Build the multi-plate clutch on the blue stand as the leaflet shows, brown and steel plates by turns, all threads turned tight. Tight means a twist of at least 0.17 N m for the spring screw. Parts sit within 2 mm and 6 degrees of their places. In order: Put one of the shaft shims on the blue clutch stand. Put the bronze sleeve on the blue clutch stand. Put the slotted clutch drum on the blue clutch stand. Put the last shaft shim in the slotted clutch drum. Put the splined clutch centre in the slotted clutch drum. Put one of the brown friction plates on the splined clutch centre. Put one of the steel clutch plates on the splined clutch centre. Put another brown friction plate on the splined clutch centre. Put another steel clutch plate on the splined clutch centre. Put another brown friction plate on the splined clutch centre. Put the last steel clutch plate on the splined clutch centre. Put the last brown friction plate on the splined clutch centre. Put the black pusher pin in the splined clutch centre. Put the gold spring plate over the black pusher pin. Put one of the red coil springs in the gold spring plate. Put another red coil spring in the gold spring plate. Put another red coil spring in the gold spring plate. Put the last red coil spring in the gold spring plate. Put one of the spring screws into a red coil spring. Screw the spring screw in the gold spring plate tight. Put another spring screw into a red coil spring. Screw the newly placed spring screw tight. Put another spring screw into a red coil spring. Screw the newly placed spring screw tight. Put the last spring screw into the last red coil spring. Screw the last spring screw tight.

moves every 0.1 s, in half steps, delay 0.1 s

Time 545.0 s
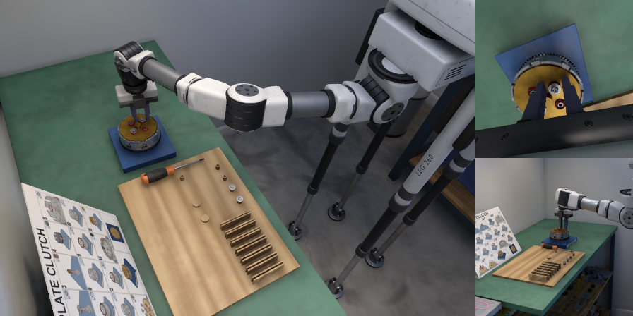C551 R441707453500600500588500547025e516640403

R501500502500528500500
R503500500500582500500
R504500502500610500500
R504500499500616500500
R504500499500616500500
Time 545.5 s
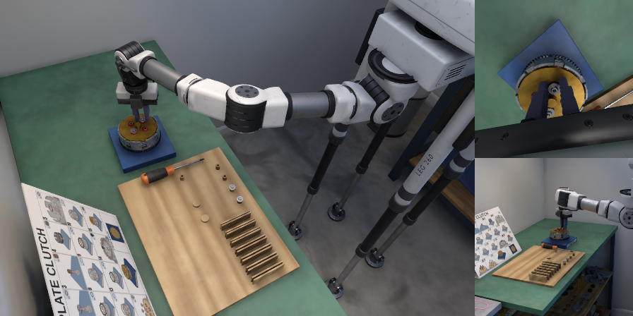C551 R442707453500600500599500485018e516641402

R504500499500618500500
R503500497500618500500
R503500497500610500510
R503500497500580500507
R502500499500538500500
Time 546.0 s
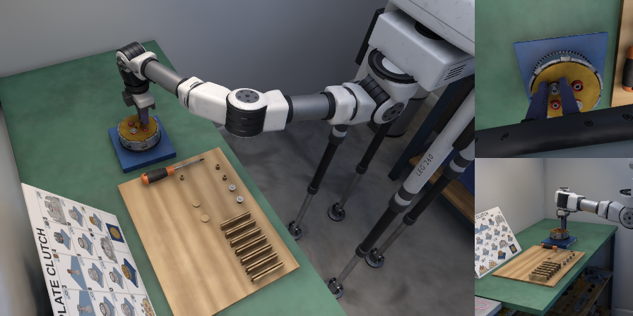C551 R443707452500600500546500411018e517642400

R498500501500472500500
R497500503500418500500
R497500503500390500500
R497500503500384500500
R496500501500382500500
